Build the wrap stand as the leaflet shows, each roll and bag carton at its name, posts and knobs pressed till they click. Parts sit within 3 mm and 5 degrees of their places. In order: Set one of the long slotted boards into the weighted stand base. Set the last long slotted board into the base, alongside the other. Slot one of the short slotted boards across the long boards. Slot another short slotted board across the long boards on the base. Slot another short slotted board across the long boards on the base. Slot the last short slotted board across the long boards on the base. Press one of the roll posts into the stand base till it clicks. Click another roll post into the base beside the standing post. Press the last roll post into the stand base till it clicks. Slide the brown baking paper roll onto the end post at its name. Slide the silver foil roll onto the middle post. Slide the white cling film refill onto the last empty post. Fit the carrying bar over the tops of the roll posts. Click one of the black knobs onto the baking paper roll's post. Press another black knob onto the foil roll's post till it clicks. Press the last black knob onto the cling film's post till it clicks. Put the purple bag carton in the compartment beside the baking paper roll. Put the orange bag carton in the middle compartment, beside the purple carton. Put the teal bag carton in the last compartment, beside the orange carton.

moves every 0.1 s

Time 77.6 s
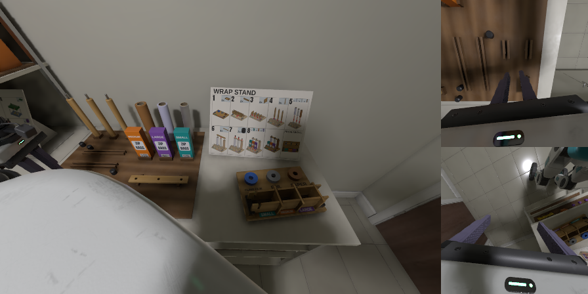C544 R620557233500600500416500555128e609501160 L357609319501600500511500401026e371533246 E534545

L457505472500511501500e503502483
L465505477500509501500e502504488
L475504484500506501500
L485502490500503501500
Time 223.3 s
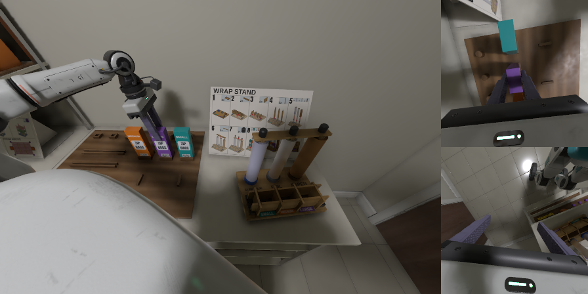C544 R620556233500600500416500555128e609501160 L439598363514599500499501400035e384537303 E534545

hold
L500500500500500500497
hold
hold
L500500500500500500497
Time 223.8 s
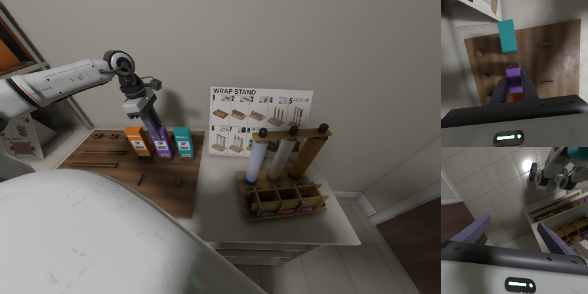C544 R620556233500600500416500555128e609501160 L439598363514599500499501400031e384537303 E534545

L500497500
L500489501500500500496
L500479501501500500508
L500470500
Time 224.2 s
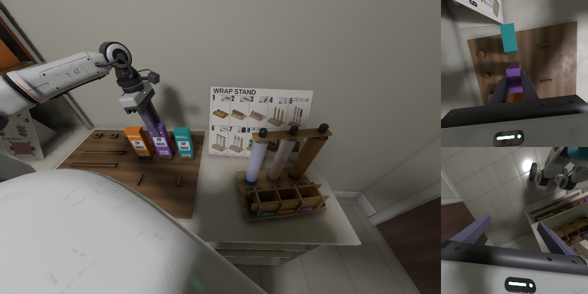C544 R620556233500600500416500555128e609501160 L439593363514599501499501400030e384537303 E534545

L502463499
L505457498501500499500
L507452498501500498500
L509448497501500498500
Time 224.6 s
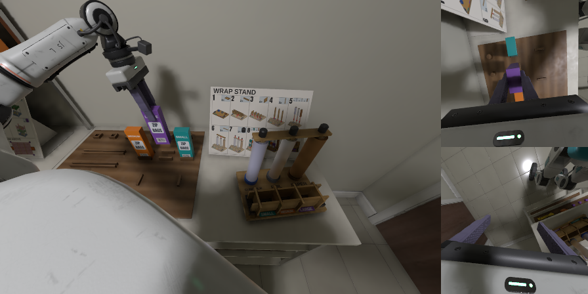C544 R620556233500600500416500555128e609501160 L441572362516599503499503400030e386535306 E534545

L513448495502500498500
Re500500499 L521451493503500497500e511485511
L530457490504499494500
L539466487505499492500
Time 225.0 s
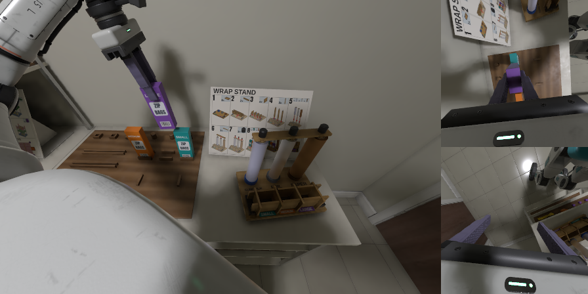C544 R620557233500600500416500555128e609501160 L451552359523597508500509400030e391529311 E534545

L546475484504499492500
L550479482502499493500
L550480481501499495500
L549481480499499497500
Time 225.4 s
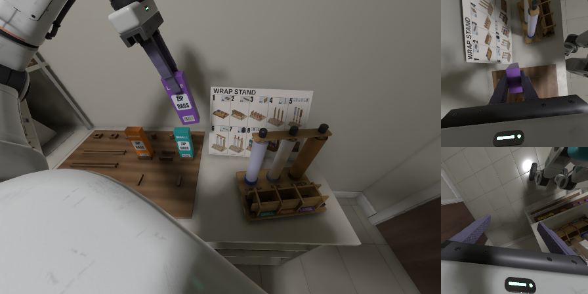C544 R620557233500600500416500555128e609501160 L473542351530595512503512401030e397524316 E534545

L548481480498499497500e526476514
L548481480498499498500
L548480480498499498500
L548481480498499498500
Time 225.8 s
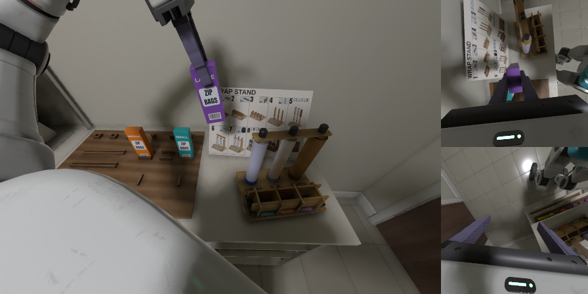C544 R620557233500600500416500555128e609501160 L494534342532594509505508400030e410514322 E534545

L548482481498499498500
L549484481498499499500
L550486479498499499500
L550489479498499498500e539479501
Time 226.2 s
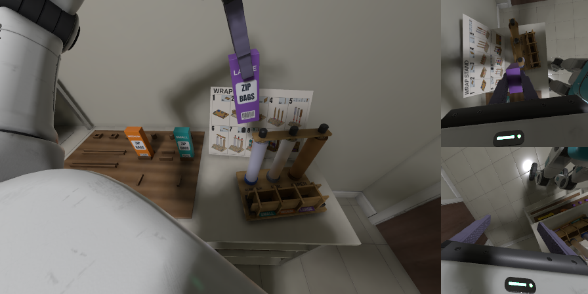C544 R620557233500600500416500555128e609501160 L516527334533594507507505400030e428504326 E534545

L550492479499498498500
L550495480499498499500
L550498480499499499500
L547501481499499499500
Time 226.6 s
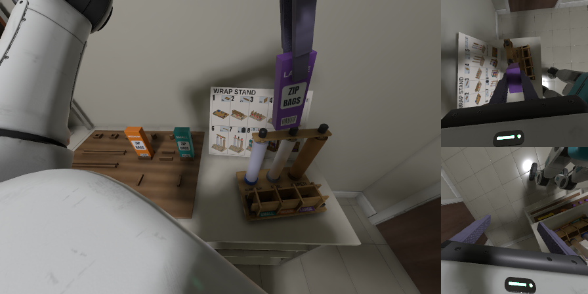C544 R620557233500600500416500555128e609501160 L538526325534594506509503400030e446497325 E534545

L543508482499499500500
L537522484499499502500
L533535487499499503500
L529543489499499504500e528509498
